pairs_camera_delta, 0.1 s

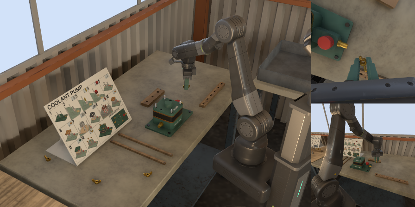R 166 -93 2063, -1 83 56, 4 -55 83, 15. Base. Camera 1169, 1 -83 -55

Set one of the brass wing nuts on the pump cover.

position x=-34 y=-3 z=-44 rotation rx=+0.0 ry=-0.7 rz=+0.1 grip=-14 | base forward=+0 left=+0 turn_left=+0.0
